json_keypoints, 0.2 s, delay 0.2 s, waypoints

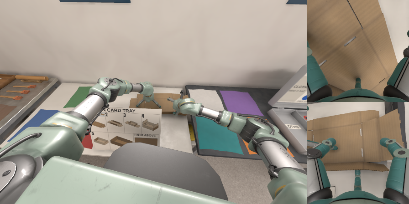R 606 -48 894, 62 20 -76, -26 -86 -44, 115, tips 0 -66 147, 57 33 147, -57 32 146. L 668 173 816, 34 5 -94, 93 14 35, 142, tips 0 109 127, 98 -56 127, -96 -54 129. Base. Head 12 50. Camera 101 15 1505, 63 13 -77, 21 -98 0
{"right": {"points": [532.2, -71.9, 984.9, 624.1, 10.1, 923.3, 588.8, -106.5, 864.2], "thumb": [0.0, -66.0, 146.8], "index": [57.3, 32.9, 146.6], "middle": [-56.7, 31.8, 146.3]}, "left": {"points": [626.5, 166.3, 928.5, 742.9, 183.9, 844.2, 592.6, 161.6, 787.8], "thumb": [0.0, 108.7, 127.2], "index": [97.7, -56.3, 126.6], "middle": [-95.8, -53.8, 128.8]}, "base": [0.0, 0.0, 0.000], "head": [0.208, 0.873]}

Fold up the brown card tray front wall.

{"right": {"points": [533.8, -71.8, 985.2, 624.2, 3.4, 920.5, 592.6, -99.6, 867.8], "thumb": [0.0, -66.6, 146.8], "index": [57.8, 32.9, 146.7], "middle": [-46.8, 22.9, 148.3]}, "left": {"points": [623.8, 163.4, 913.4, 741.5, 184.1, 831.6, 591.9, 165.5, 772.2], "thumb": [0.0, 109.6, 127.0], "index": [95.9, -55.6, 128.4], "middle": [-89.1, -57.0, 131.9]}, "base": [0.0, 0.2, -0.001], "head": [0.206, 0.872]}
